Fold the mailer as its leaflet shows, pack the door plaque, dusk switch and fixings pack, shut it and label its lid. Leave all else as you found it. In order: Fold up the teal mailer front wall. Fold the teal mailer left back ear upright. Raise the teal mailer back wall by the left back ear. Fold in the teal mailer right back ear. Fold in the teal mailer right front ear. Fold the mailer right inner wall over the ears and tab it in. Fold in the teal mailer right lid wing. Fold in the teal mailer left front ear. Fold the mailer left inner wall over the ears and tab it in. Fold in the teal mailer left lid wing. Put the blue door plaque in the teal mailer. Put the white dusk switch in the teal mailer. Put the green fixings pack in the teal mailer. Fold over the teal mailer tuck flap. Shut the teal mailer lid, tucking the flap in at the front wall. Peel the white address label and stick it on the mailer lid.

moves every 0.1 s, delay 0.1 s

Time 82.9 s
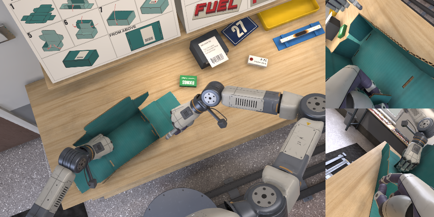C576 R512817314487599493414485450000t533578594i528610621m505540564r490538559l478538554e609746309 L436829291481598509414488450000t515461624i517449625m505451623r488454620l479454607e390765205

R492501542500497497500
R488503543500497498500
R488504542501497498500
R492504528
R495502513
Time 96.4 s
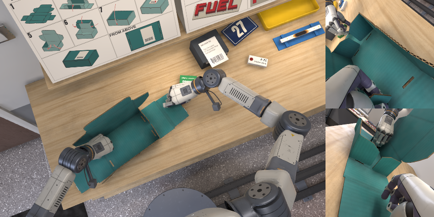C576 R506831338469595491410468472027t516517607i517574608m506544575r490540566l479539559e599771301 L436829291481598509414488450000t515462624i517449625m505451623r488454620l480454607e390765205

R495495499494500516500t503506497
R494495498495500515500
R494495498495500515500t502504498
R494495498494500515500
R494494498494500516500t501502500
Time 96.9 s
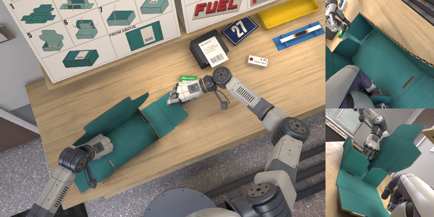C576 R507826338446583484421444475022t518522605i517574608m506544575r490540566l479539559e599776297 L436829291481598509414488450000t515462624i517449625m505451623r488454620l480454607e390765205

R494491497494500516500t501500501
R493487497494500516500t501499501
R492485497495500513500t502498501
R491483497497500510500
R490482495498500506500t501498502
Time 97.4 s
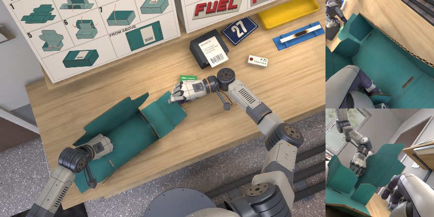C576 R505819336427565477438424481022t518522605i517574608m506544575r490540566l479539559e596781293 L436829291481598509414488450000t515462624i517449625m505451623r488454620l480454607e390765205

R488483494t501498502e506496499
R487483494499500500500
R486483494500500498500t501498501
R483482493500500497500
R479481492501500495500t500499501
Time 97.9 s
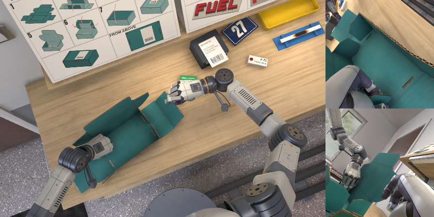C576 R501810333425562477441421482024t518520606i517574608m506544575r490540566l479539559e599780292 L436829291481598509414488450000t515462624i517449625m505451623r488454620l479454607e390765205

R475483490502500491500
R474487488504500486500t499500500
R475492487505500484500t498500499
R477496488505500484500e501480519
R477498488504500485500e497481520
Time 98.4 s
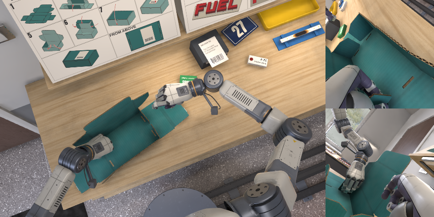C576 R491802327437575480428434477025t518519607i517574608m506544575r490540566l479539559e601774297 L436829291481598509414488450000t515462624i517449625m505451623r488454620l479454607e390765205

R480500490504501486500
R494506500
R511513512500500499500
R521516519498500504500
R524515520498500505500
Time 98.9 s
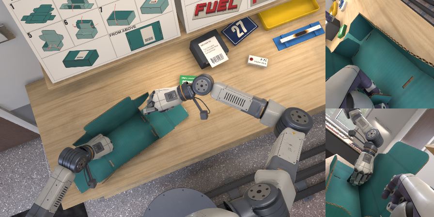C576 R487804324451586485418449475025t517519606i517574608m506544575r490540566l479539559e600768303 L436829291481598510414488450000t515462624i517449625m505451623r488454620l479454607e390765205

R524513521498500506500
R523510521498500506500
R523506521498500505500e505499496
R524501521498500504500
R526497515499501502500
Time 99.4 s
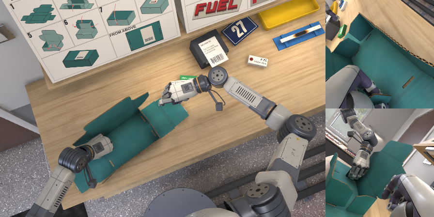C576 R500808333443580482424440477025t517519606i517574608m506544575r490540566l479539559e603771298 L436829291481598509414488450000t515462624i517449625m505451623r488454620l479454607e390765205

R527496507499502502500
R527495502499503502500
R526495501499504502500
R516497502
hold
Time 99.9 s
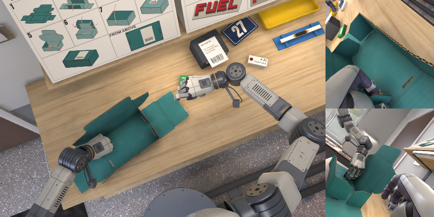C576 R514805336438577484426436480025t517519606i517574608m506544575r490540566l479539559e612767294 L436829291481598509414488450000t515462624i517449625m505451623r488454620l479454607e390765205

R498501503
hold
hold
hold
R495510503501499493500
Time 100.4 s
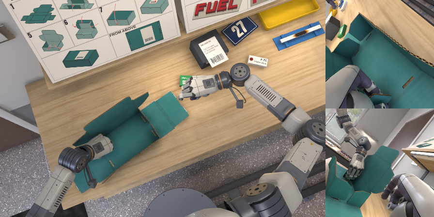C576 R516805336438577484426436481025t517519606i517574608m506544575r490540566l479539559e614766293 L436829291481598509414488450000t515462624i517449625m505451623r488454620l479454607e390765205

R491517504503499487500
R488520505504499483500
R488520506505499483500
R488520506505498483500e489493516
R488521505505498482500
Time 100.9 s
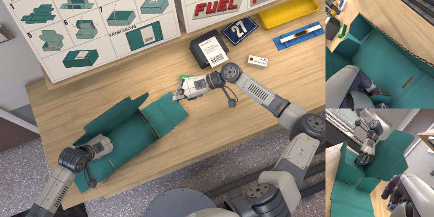C576 R513813337457590489414456476025t517519606i517574608m506544575r490540566l479539559e611764298 L436829291481598509414488450000t515462624i517449625m505451623r488454620l479454607e390765205

R488521505504499482500
R488521505504499483500
R489521505504499484500
R490523504504499486500
R494527504503499491500
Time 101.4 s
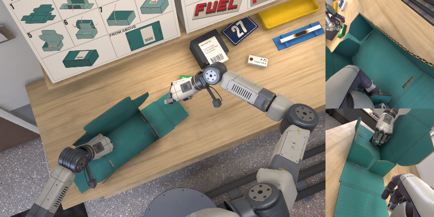C576 R509823339485599495405484472025t517519606i517574608m506544575r490540566l479539559e602763305 L436829291481598509414488450000t515462624i517449625m505451623r488454620l479454607e390765205

R497529503
R499521502
hold
hold
hold
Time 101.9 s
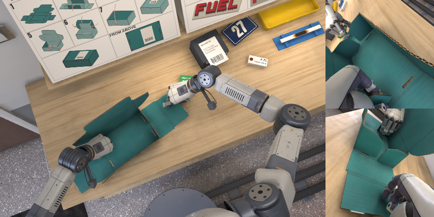C576 R508832339490599497405490471025t517519606i517574608m506544575r490540566l479539559e598766306 L436829291481598509414488450000t515462624i517449625m505451623r488454620l479454607e390765205

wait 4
R497504501497500506500
R495506500496500512500
R494506499497500510500
R493503499
R493502499t501500500
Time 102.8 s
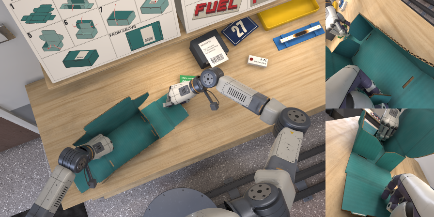C576 R507833338479598494407478471025t517519606i517574608m506544575r490540566l479539559e599769303 L436829291481598509414488450000t515462624i517449625m505451623r488454620l479454607e390765205

R494502499499500501500
R495500500498500505500t501501500
R497499501497500509500
R499498502496500511500e503505494
R499498502496500511500
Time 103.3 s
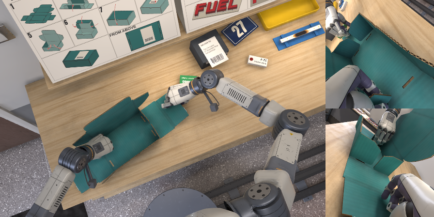C576 R505832337473596492409471472025t517519606i517574608m506544575r490540566l479539559e599771302 L436829291481598509414488450000t515462624i517449625m505451623r488454620l479454607e390765205

R499498502496501511500
R498498502496500512500
R498498501495500512500t499500500
R498498501496500512500
R497498501496500512500
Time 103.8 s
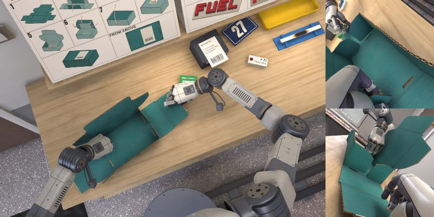C576 R505829337454588486416452474024t517519606i517574608m506544575r490540566l479539559e599774298 L436829291481598509414488450000t515462624i517449625m505451623r488454620l479454607e390765205

R496498500496500512500
R494498499496500511500
R493498498496500510500
R491498497497500507500
R491499497498500504500
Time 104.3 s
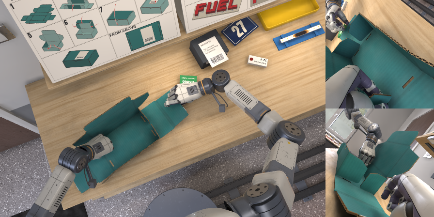C576 R503826335438576481427435478025t516519606i517574608m506544575r490540566l479539559e597780295 L436829291481598509414488450000t515462624i517449625m505451623r488454620l479454607e390765205

R493500498
hold
hold
hold
R496490501499500503500
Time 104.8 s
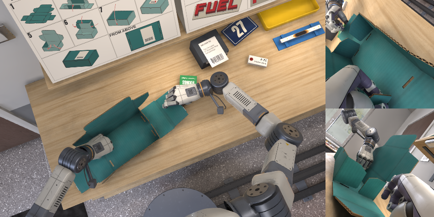C576 R501825334435573480430432479025t516519606i517574608m506544575r490540566l479539559e596781294 L436829291481598509414488450000t515462624i517449625m505451623r488454620l479454607e390765205

R494479500498500505500
R492472498498500506500t501500500e507494501
R490472496498500504500
R487473494
R485475493500500498500t501501500
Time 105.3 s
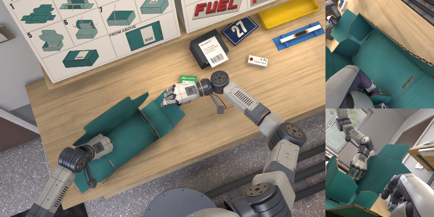C576 R498815332430568479435427480025t517519607i517574608m506544575r490540566l479539559e598779294 L436829291481598509414488450000t515462624i517449625m505451623r488454620l479454607e390765205

R481477491501500494500
R478479489502500491500
R476482487503500489500t501501499
R475484486504500486500
R473487485505500485500t501501499
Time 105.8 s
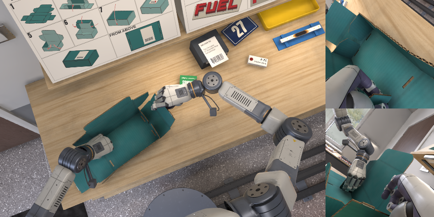C576 R490803326438576480428435478025t517519607i517574608m506544575r490540566l479539559e601774297 L436829291481598509414488450000t515462624i517449625m505451623r488454620l479454607e390765205

R475491487504500487500e492480522
R491501498t501500500
R511510512500500499500
R523516521498500503500
R526516522498500505500
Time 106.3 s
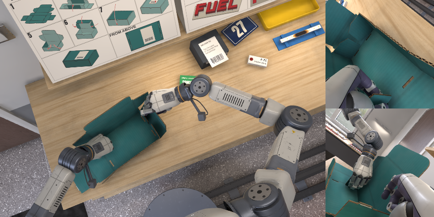C576 R485801322451586485418449475024t519520606i517574608m506544575r490540566l479539559e600767304 L436829291481598509414488450000t515461624i517449625m505451623r488454620l479454607e390765205

R525515522498500506500
R525512522498500506500
R525507522498500505500t498500500e507500495
R526502521498500504500
R528499516499501503500
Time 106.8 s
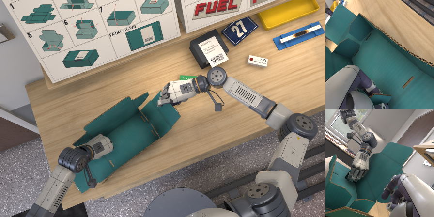C576 R499806332443580482424440476024t519519606i517574608m506544575r490540566l479539559e604770299 L436829291481598509414488450000t515462624i517449625m505451623r488454620l479454607e390765205

R529499509499503502500t499500500
R530499504499504502500
R528499503499503502500
R518500503499502501500
hold
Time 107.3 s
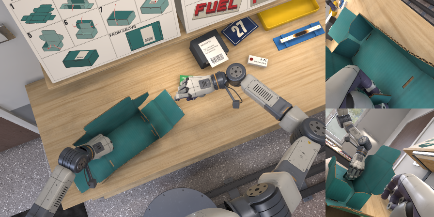C576 R514805336438577484426436480024t517520606i517574608m506544575r490540566l479539559e613766294 L436829291481598509414488450000t515462624i517449625m505451623r488454620l479454607e390765205

hold
hold
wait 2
Rt500498504i500503505m500500504
Rt502491513i501513514m499505522
Rt501480517i502524516m498528543
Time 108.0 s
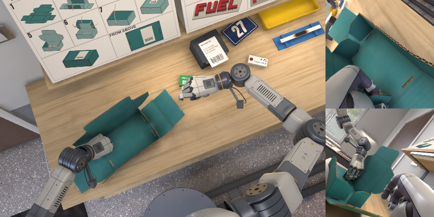C576 R516805336438577484426436481025t517519607i517575609m506544575r490540566l479539559e614765293 L436829291481598509414488450000t515462624i517449625m505451623r488454620l479454607e390765205

Rt498473513i504526510m498551544
Rt498478505i505514504m498551528
Rt498487499i505504500m503537508
Ri504502500m502518501
Ri502503499m502509499
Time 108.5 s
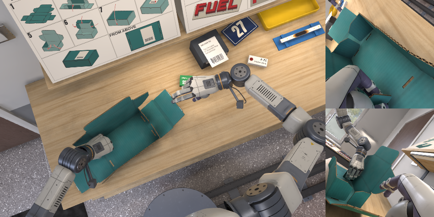C576 R516805336438577484426436481096t516490624i522603625m504598626r490540566l479539559e614765293 L436829291481598509414488450000t515462624i517449625m505451623r488454620l479454607e390765205

hold
R499503503t499515502i500487501m501490500
R501505503499499500500t499518502i500484501m500488500
R503507504499498501500t500516501i500486500m500488500
R504508504500497501500t500511500i500489500m500489500
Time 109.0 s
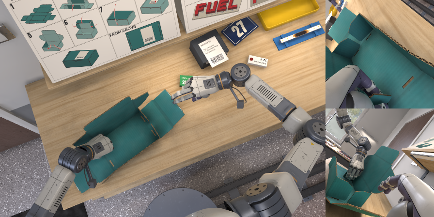C576 R516805336438576484426436481082t515499625i524594626m506598626r490540566l479539559e614766293 L436829291481598509414488450000t515462624i517449625m505451623r488454620l479454607e390765205

R505508505500497501500t500512500i500488500m500488500
R504508504t500514500i500487500m500488500
R504508505499498501500t500512500i500488500m500488500
R504509504499498501500t500510500i500489500m500488500
R504509504499498501500t500507500i500495500m500488500
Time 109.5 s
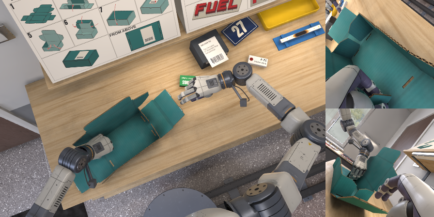C576 R519808337437575481428434478045t515518625i524576625m506581625r490540566l479539559e612768293 L436829291481598509414488450000t515462624i517449625m505451623r488454620l479454607e390765205

R502509503499498501500t500502500i500496500m500495500e496501502
R500509503499498501500
R497510502499499502500t501509498i499494499m500496499r500500498l500500499
R495510501499500503500t500503499i500499499m500498499r499500500l499500500
R495510500499500503500t501510498i500496499m500494498r500500498l500500499
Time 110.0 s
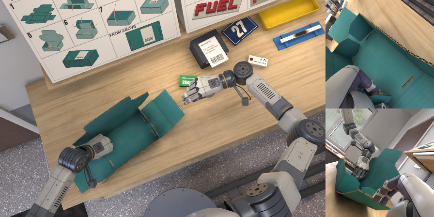C576 R521812337435573478431432477029t515525624i524568625m506571625r490540566l479539559e610769294 L436829291481598509414488450000t515462624i517449625m505451623r488454620l479454607e390765205

R495510500498500503500t500497501i501503501m500500501r500500501l500500501
R496511500498500503500i500502501
R496510501m500502501
R497506501499500501500
R497504501e497506497
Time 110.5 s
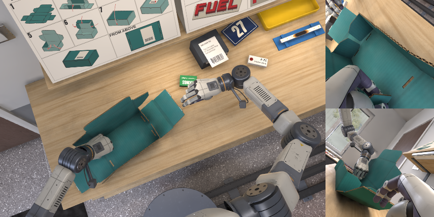C576 R519816336431569477435427478026t515527624i524568625m506568626r490540566l479539560e607774293 L436829291481598509414488450000t515462624i517449625m505451623r488454620l479454607e390765205

R495506501e495509495
R494508500499500501500
R493509499
R490508496
R482503491500499500500
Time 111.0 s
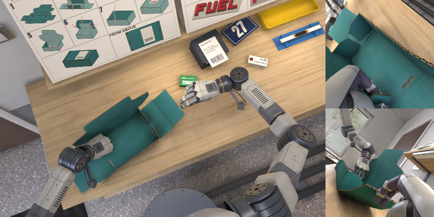C576 R518818335430567476436426479027t515526624i523568625m506568625r490540566l479539560e604777291 L436829291481598509414488450000t515462624i517449625m505451623r488454620l479454607e390765205

R477496487500497500500
R475488487500494500500
R474484489500490500500
R473485489499487500500
R471489487499487500500e480500515
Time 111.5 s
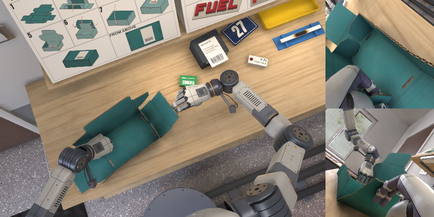C576 R508815328432567471438426474027t515526624i523568625m506568625r490540566l479539560e602779292 L436829291481598509414488450000t515462624i517449625m505451623r488454620l479454607e390765205

R471493486500488500500
R470494485500489500500
R470496485500491500500
R472497486500493499500
R478500489
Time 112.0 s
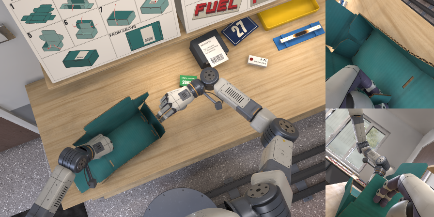C576 R495810320439567458445426462027t515526624i523568625m506568625r490540566l479539560e591780298 L436829291481598509414488450000t515462624i517449625m505451623r488454620l479454607e390765205

R483503492
R486504493499500500500
R487506494
R487509494i501501500
R488512495e495503499
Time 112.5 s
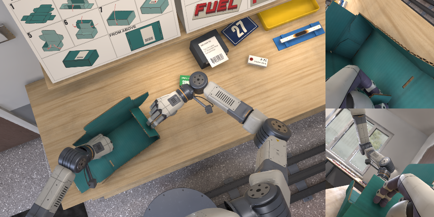C576 R487810314440567456446426460026t515526624i523567625m506568625r490540566l479539560e586782297 L436829291481598509414488450000t515462624i517449625m505451623r488454620l479454607e390765205

R492515498i501503501
R495517500i500503501
R496519501500500499500i500501500m500501501
R496518501502500496500i499499500
R495513502506500491500
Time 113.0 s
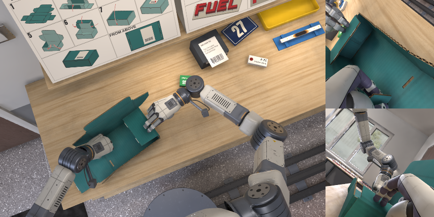C576 R485815312440567456447425460029t515526625i524570626m506570625r490540566l479539560e584784297 L436829291481598509414488450000t515462624i517449625m505451623r488454620l479454607e390765205

R495507502509500486500t500499500i499497500m500498501
R495505502511501485500i500496499m500497500
R496505502511501485500t499499500m500496500
R497505502510500485500i500496499
R497504502510500485500i500496500m500496500
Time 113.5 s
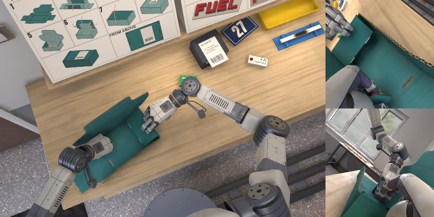C576 R484818312454582466434443451029t515525624i524570625m506570626r490540566l479539560e586780300 L436829291481598509414488450000t515462624i517449625m505451623r488454620l479454607e390765205

R497504502510500485500i499496500e501483515
R496504502510501485500m500497499
R497505502511501485500i499498499m500498499
R497505502510500485500
R497505502510500485500i500499499
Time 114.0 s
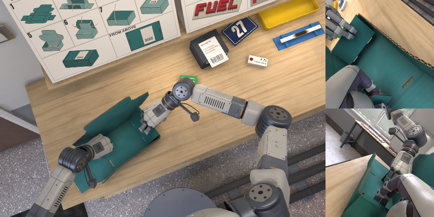C576 R483819312476595482423470444027t515525625i523567625m506567625r490540566l479539560e585772307 L436829291481598509414488450000t515461624i517449625m505451623r488454620l479454607e390765205

R497505502509500488500m500499500
R498504502505500493500m500500499
Ri501500500m500501500
R500504504500500498500
Ri500500501
